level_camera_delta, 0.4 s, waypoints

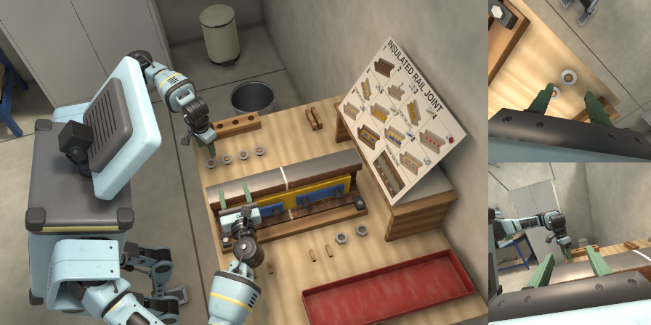R -157 1050 698, -22 -1 98, 98 0 22, 61. L -283 1215 995, -1 100 0, -70 0 72, 59. Base. Camera 1316, -9 79 60, 99 12 0

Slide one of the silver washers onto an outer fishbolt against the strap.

R500500500 L503583498501500500500 B500500500
